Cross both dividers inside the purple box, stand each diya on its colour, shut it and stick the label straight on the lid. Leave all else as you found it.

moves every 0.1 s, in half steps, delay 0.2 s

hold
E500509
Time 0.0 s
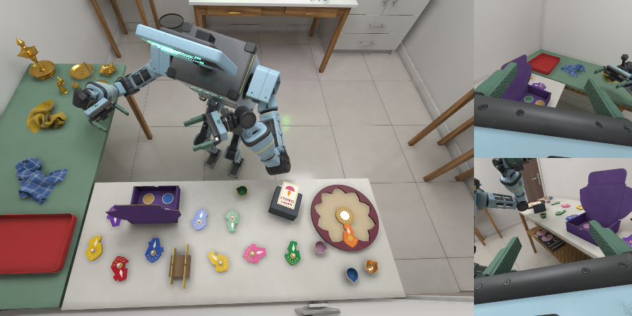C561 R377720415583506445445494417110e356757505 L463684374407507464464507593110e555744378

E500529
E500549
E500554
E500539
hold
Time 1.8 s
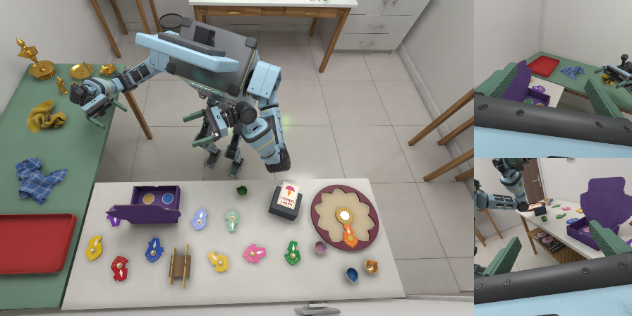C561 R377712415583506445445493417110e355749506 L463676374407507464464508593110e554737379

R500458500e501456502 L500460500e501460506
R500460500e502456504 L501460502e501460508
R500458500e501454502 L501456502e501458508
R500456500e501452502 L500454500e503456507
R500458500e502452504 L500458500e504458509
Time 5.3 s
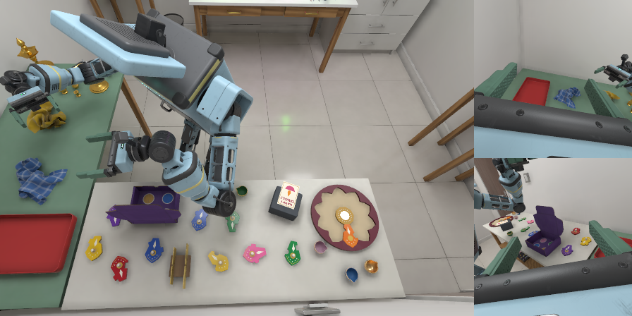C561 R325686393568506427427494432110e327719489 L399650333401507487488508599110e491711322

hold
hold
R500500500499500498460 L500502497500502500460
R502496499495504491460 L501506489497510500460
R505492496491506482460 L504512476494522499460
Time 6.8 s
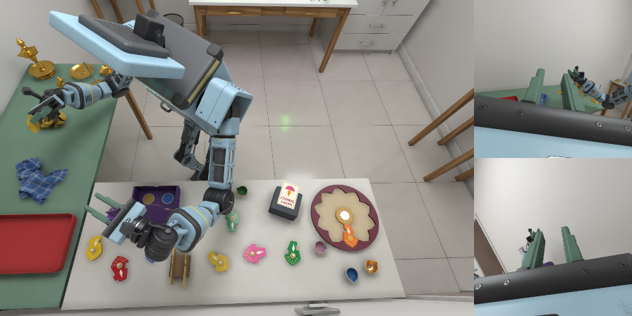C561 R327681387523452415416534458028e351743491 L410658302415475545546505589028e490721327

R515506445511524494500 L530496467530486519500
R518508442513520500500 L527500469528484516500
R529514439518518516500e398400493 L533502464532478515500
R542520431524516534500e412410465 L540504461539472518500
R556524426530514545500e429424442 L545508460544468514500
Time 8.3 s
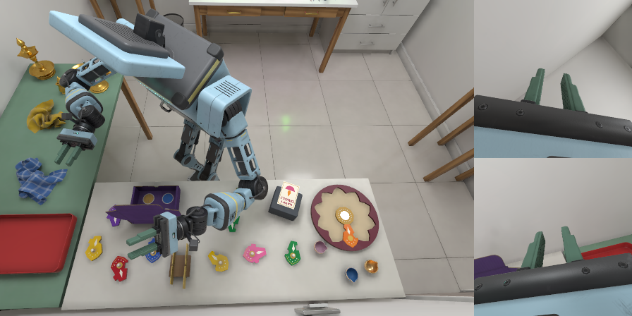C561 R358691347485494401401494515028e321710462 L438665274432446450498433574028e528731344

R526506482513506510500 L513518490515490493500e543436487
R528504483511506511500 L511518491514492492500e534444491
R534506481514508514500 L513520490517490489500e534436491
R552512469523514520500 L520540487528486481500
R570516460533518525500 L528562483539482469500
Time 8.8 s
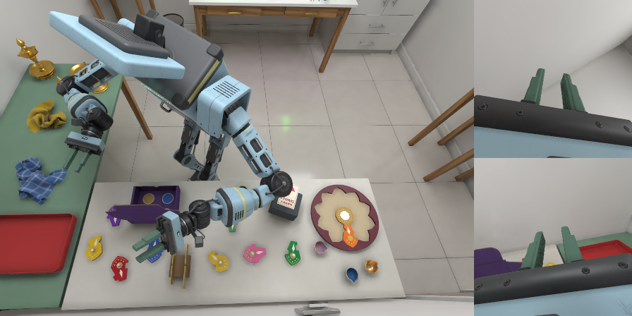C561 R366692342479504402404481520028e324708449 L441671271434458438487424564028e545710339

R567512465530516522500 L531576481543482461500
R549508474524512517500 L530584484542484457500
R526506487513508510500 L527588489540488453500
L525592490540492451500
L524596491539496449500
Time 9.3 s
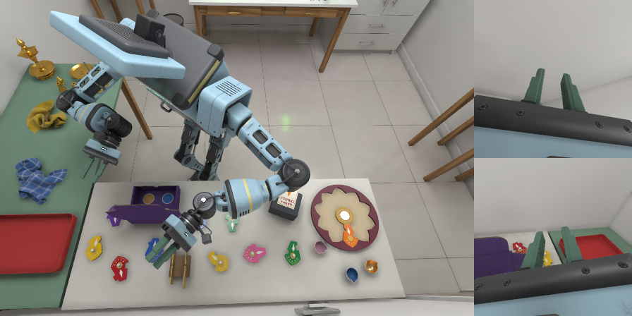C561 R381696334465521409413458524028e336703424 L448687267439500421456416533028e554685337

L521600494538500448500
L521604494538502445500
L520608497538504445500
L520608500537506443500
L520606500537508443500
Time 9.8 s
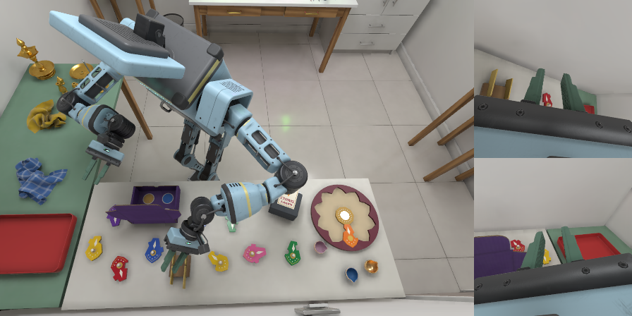C561 R382696334463522410414456525028e337702421 L455713265456554428420440504028e550687334

L520602500536508446500
L518598501534508450500
L516578500528506461500
L513556500521504471500
L507532499512502483500
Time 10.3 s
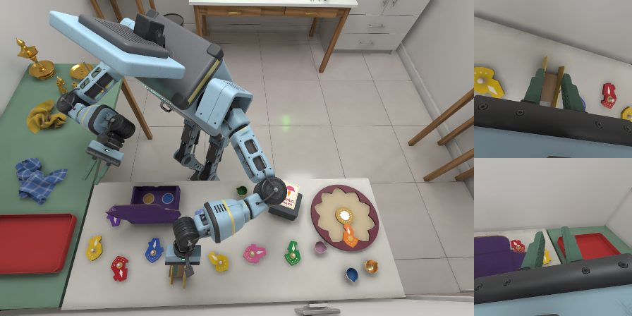C561 R382696334463522410414456525028e337702421 L460741265488589456401486498028e533700326

L503512500
hold
L500500500500500500500
hold
hold
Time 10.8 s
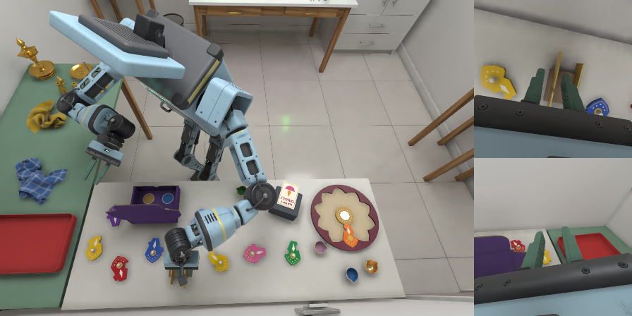C561 R382696334463522410414456525028e337702422 L462749265500594466400500499028e527703324

L498508497
L492522496
L489536496
L487544493500498500500
L490546490
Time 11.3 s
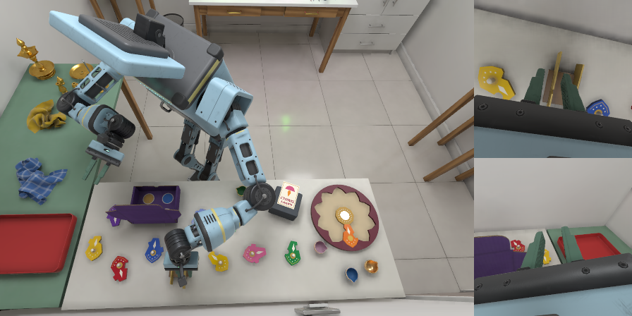C561 R382696334463522410414456525028e337702422 L461751264500594466400500499028e526704324

L493542491
L497536490
L498534491
L502524493
L500512497
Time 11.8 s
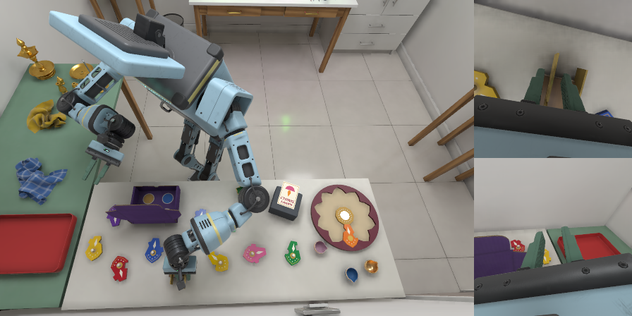C561 R382696334463522410414456525028e337702422 L458763262500594466400500498028e521709325

L500502500500500500500
L500500500500500500472
L500498500
hold
hold
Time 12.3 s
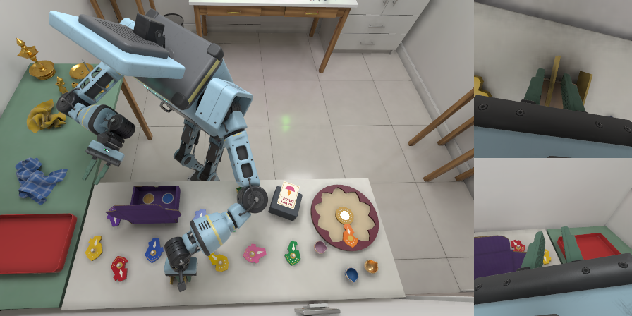C561 R382696334463522410414456525028e337702422 L459766261501594466400500498026e521710325

hold
hold
L500480500
L500458500
L496436501
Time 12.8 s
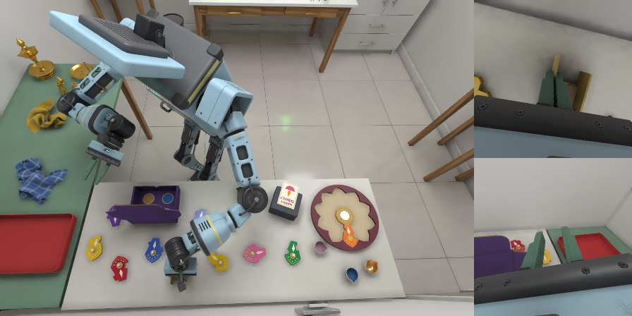C561 R382696334463522410414456525028e337702422 L459766261501594466400500498002e521710325

L487422503501498504500
L456420512499496518500
L422424518498494530500
L402428521499492534500
L396428516500492533500
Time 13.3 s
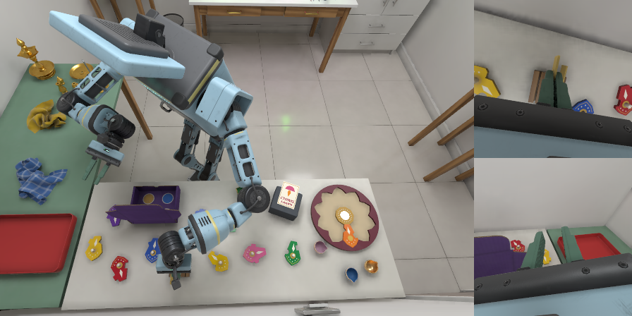C561 R382696334463522410414456525028e337702422 L452747263493593465401491496002e521705323

L393430513501492527500
L394430507502490522500
L392430506502492519500
L394432507501494514500
L395436512499496511500
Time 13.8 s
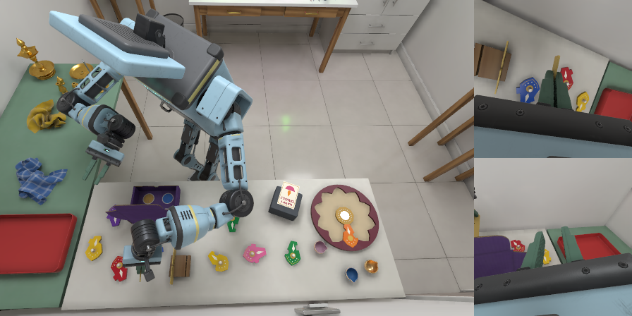C561 R382696334463522410414456525028e337702422 L424728266472589464407466488002e506705319

L395436519497498510500
L397438530493502508500
L398440542489508506500
L408446557484516505500
L417452573478522504500
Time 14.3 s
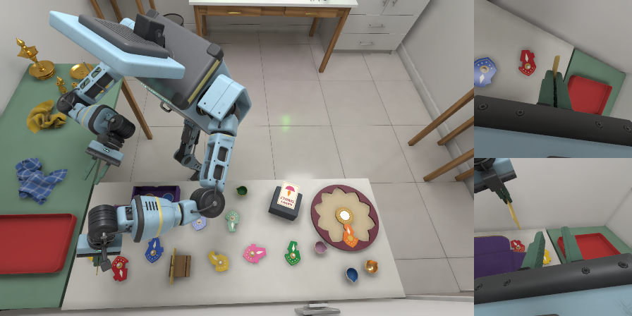C561 R382696334463522410414456525028e337702421 L395710272464585462410457488002e481698317

L430460583475526504500
L443468586475528504500
L463480570480524503500
L477488549486518501500
L489496524493510501500
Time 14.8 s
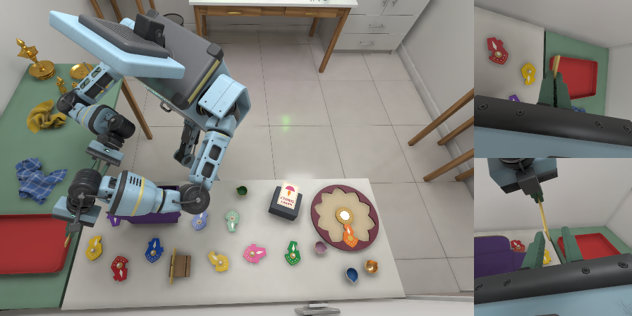C561 R382696334463522410414456525028e337702422 L376699292452575454412455517002e469695320

hold
hold
hold
R499512486
R496524472
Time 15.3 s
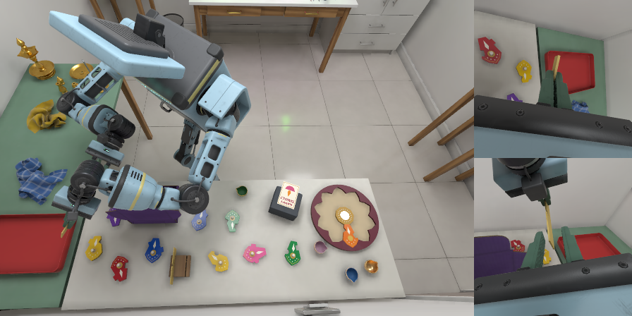C561 R382696334463522410414456525028e337702422 L373698296449572453414455524002e469696320

R493530465
R489526460
R485520461 L500498500
R482516461
R484512464
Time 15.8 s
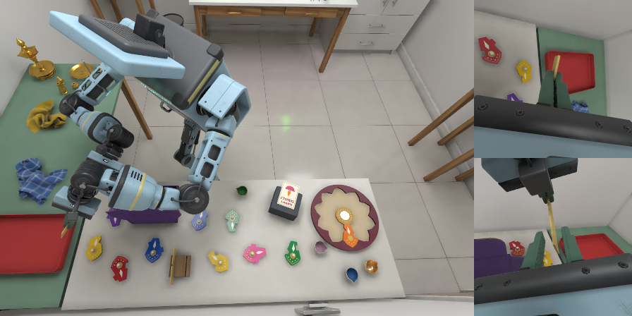C561 R380702325463522410414456525028e339704421 L374699296449573453414455524002e469696320

R485510468
R491506482
hold
hold
R500500500500500500472
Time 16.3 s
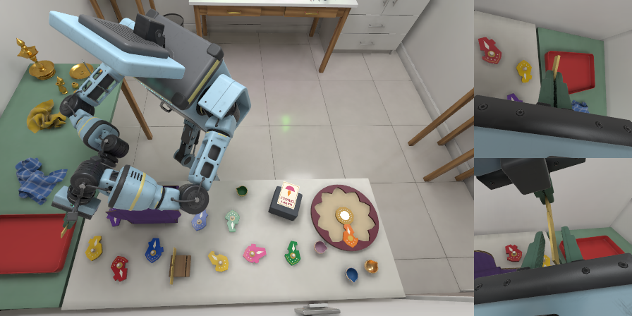C561 R377705318463522410414456525028e340704419 L374698296449573453414455524002e469696320

hold
hold
hold
hold
hold
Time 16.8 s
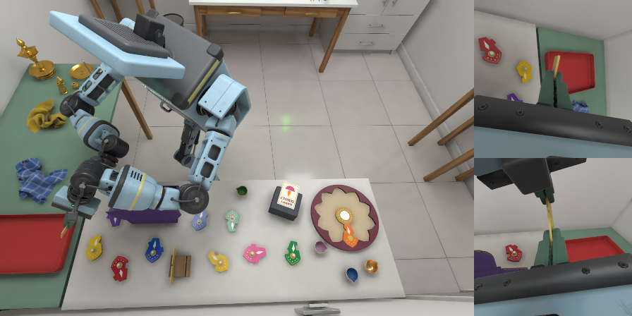C561 R377705318463522410414456525002e340704419 L374698296449573453414455524002e469696320

L500500500500500500526
hold
hold
hold
hold
hold
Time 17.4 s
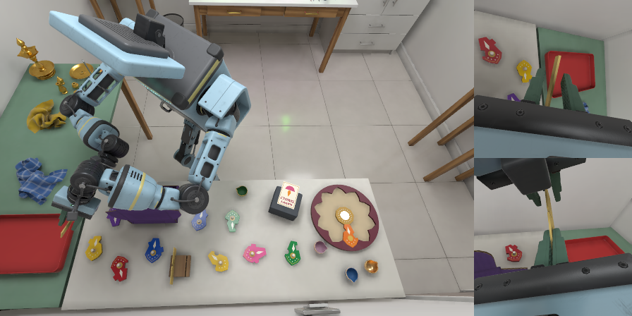C561 R377704318463522410414456525002e340704419 L374698296449573453414456524028e469696320

L510486510
L524474517
L547478514502500499500
L568498505503498495500
R501498502499498493500 L588528489505498493500
R499496506498494481500 L600552475507496492500
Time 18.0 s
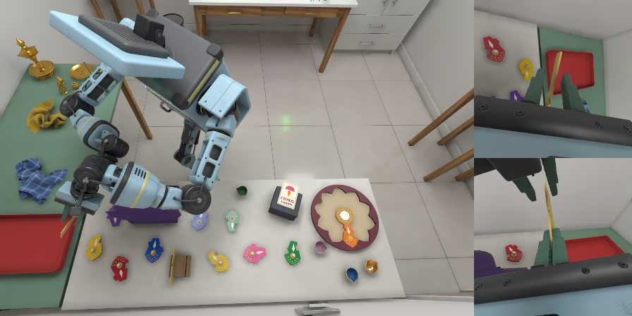C561 R376704318463522410414456525002e340704419 L379694299450573454414456524028e472695319

R497494510497488467500 L604564467508496491500
R496490514495486455500 L602566468510496490500
R495488517495484448500 L598572469512496486500
R496488518498482443500 L596578467514494482500
R496488518501482440500 L591588467517492474500
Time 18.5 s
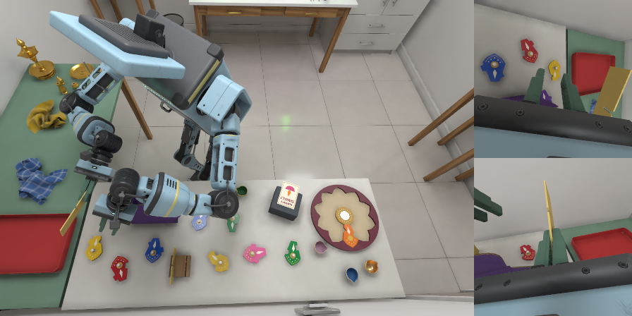C561 R376703320475527407404477519002e337706425 L405707293457579457410461519028e496702317

R498486520503482442500 L585594472519490470500
R498486520506484439500 L585598479517490469500
R498486520509486440500 L589594481512490470500
R501486517511488446500 L589582484509490473500
R501486514510490451500e492506519 L581572487506492475500
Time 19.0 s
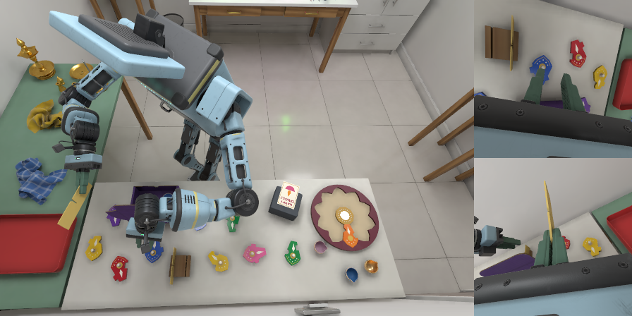C561 R376700325507534406405531504002e330709436 L429731286479592468402480507028e512704320

R500490510509494463500 L563556489504494482500
R501496507507496474500 L542538492503494488500
R501496504504498486500 L522518496
hold
L500500500
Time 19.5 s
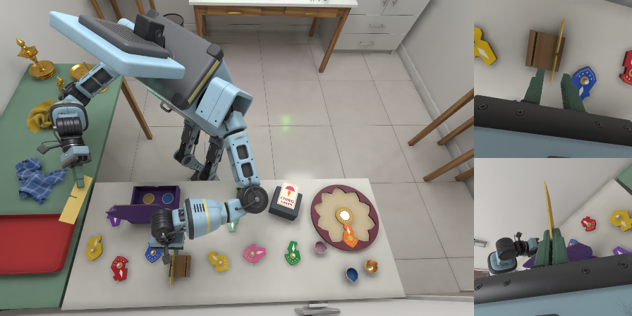C561 R376697329528534410425566502002e328709440 L448748282500596472400499499028e520706323

hold
L498502501
L494514499
L490528497
L486542496
L485546494
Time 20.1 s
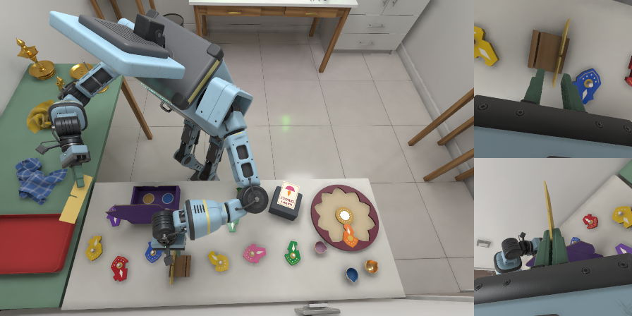C561 R376697329529535411426567502002e328709441 L448751282501596472400500499028e520706323

L489546493500498500500
L497540492
L499538493
L499532493
L499518496
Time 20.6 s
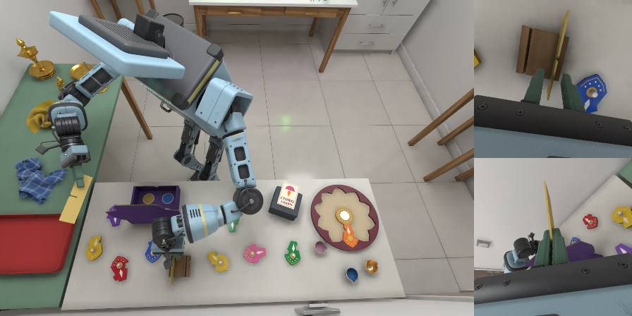C561 R376697329529535411426567502002e328709441 L446763280501596473400500498028e517711324

hold
L500500500
L500500500500500500472
hold
L500500500
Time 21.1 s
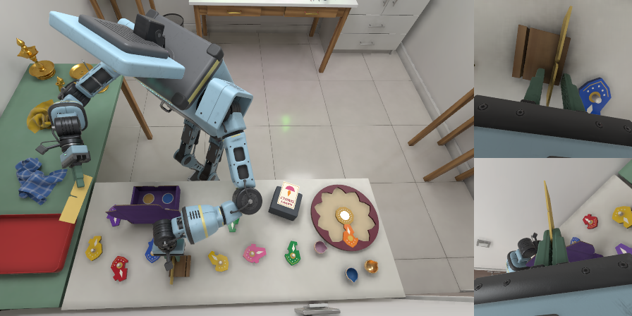C561 R376697329529535411426567502002e328709441 L446766279501596472400500498027e516712325

hold
hold
hold
L500480500
L500456500
L497432500500502503500
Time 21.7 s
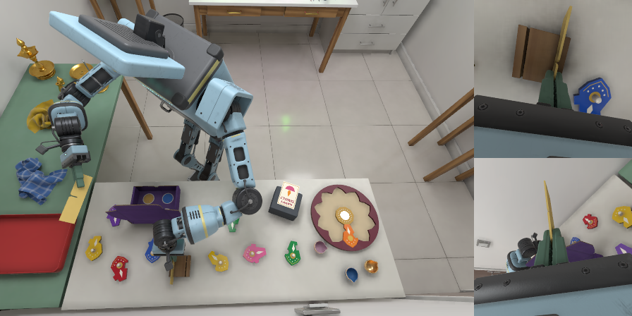C561 R376697329529535411426567502002e328709441 L446766279501596472400500498002e516712325

L493418501500506503500
L474404503497514510500
L455392507496522518500
L447388514494528522500
R500498500500500497500 L444386519494532525500
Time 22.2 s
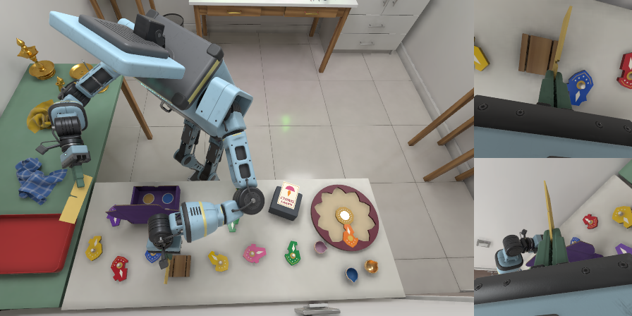C561 R376697329529535411426567502002e328709441 L443747280496596471400496503002e517706322

R500492500503498490500 L444388529494536528500
R497480500507496479500 L447390542494536528500
R496460498513496465500 L450392552494536528500
R493438495519496452500 L450392562492538529500
R490414490522496444500 L452396565492538529500
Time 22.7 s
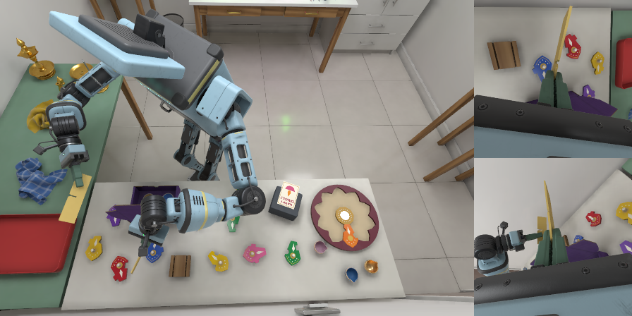C561 R376695329532534412431573503002e327708440 L429717287465589472409475533002e516699319

R488394484524496440500 L449400568492538529500
R485384484526500439500 L440410575493538531500
R487386487526504439500 L430430586493538531500
R492400493524506440500 L418464593494536528500
R498418501523510439500 L410494593494534525500
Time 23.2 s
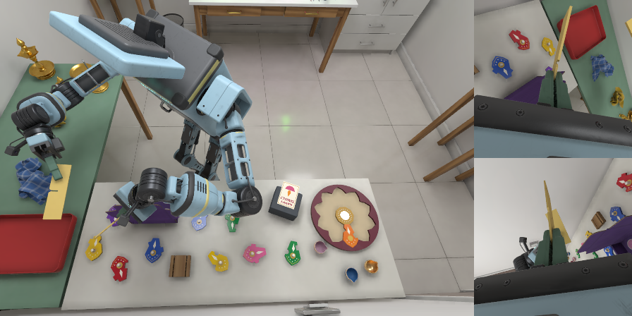C561 R373671326551531420475595520002e328698431 L414689305435574484436457564002e511696317

R506454513523514439500 L408522590494528522500
R518490526524516440500 L413536586496524521500
R528534542525516442500 L419540581496522518500
R536568553522516444500 L426536574497520515500
R539586556519516452500 L443528557497516512500
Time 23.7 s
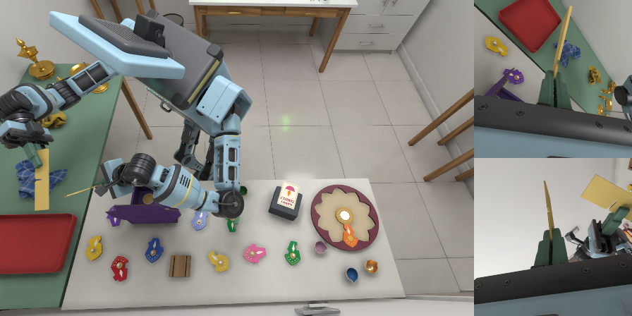C561 R374654328556518420531586541002e329695429 L391689329418557502467451581002e496705318

R537584550515512460500 L461520538499510508500
R530566538512508473500 L481508518
R520548525508506481500
R510524513
R504510505 L502502499500500500500
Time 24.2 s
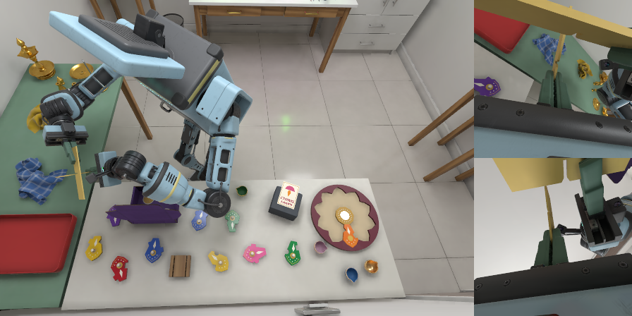C561 R383673341551510415566559546002e330715443 L377696342414549511482450585002e486713322

hold
hold
R494512505501500502500
R489522511502500503500
R486524514
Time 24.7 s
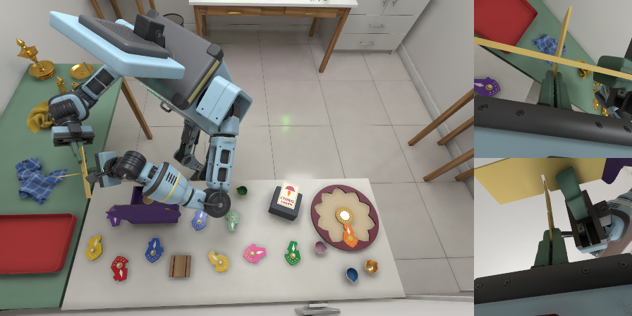C561 R384677343550510414569555546002e331718445 L377696342414549511482450585002e487713322

R486520511503500500500
R486518508
R484514505
R482516506
R481520508
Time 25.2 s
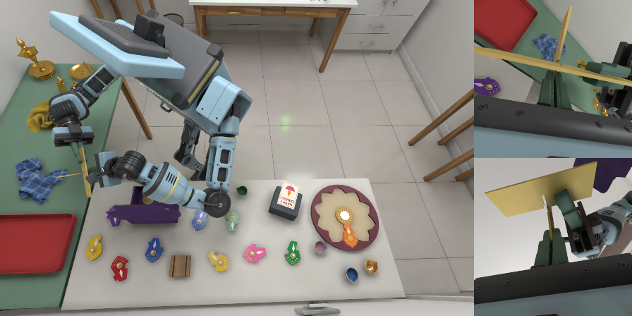C561 R380682345550512414569555548002e329720451 L377696342414549511482450585002e487713322

R478522507
R473526508
R472528509501502502500
R473524508
R478518504
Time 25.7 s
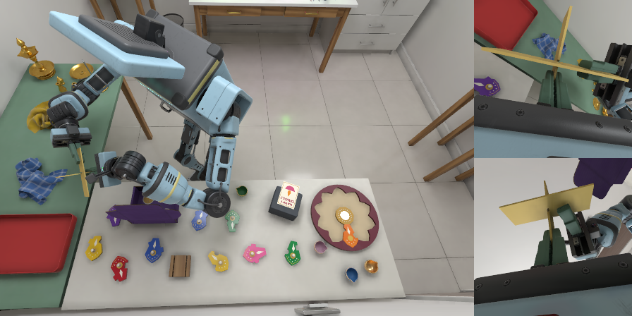C561 R375687347551511414569555548002e329721457 L377696342414550511482450585002e486713322

hold
hold
hold
R498502501501500502518 L502498499
hold
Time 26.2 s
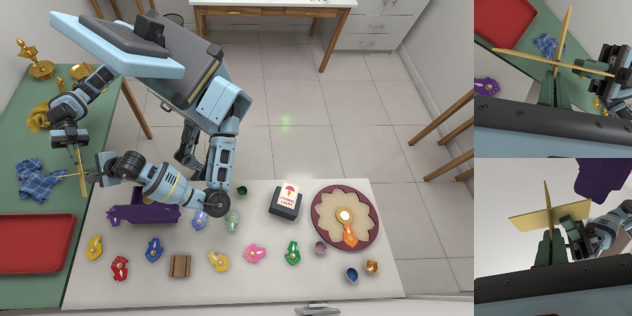C561 R372690348550511414569555547002e328722461 L377696342414549512483450585002e486713322

hold
hold
hold
hold
R489496519
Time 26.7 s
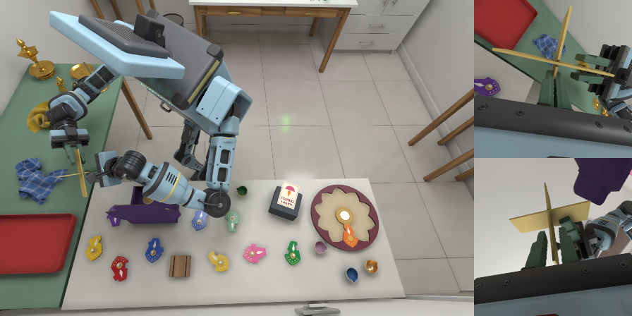C561 R372690349550512414568555548020e328722461 L377696342414549511482450585002e487713322

R477494539
R463498557500500503500
R456508560502498509500
R453540531504490528500
R455576495507482548500
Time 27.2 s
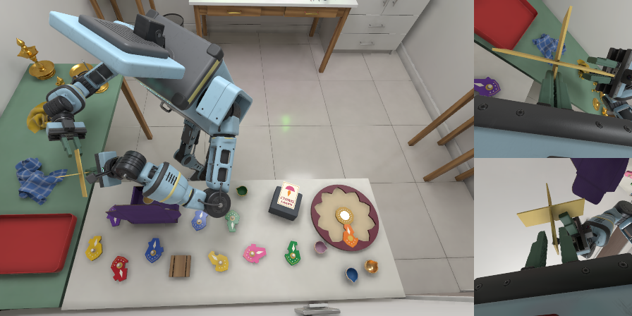C561 R366690358550513414567556548020e326720469 L377696342414549511482450585002e487713322

R457598471509478557500
R456604463510478561540
R454604465509476564540
R453602466509476564540
R454598467509480559540
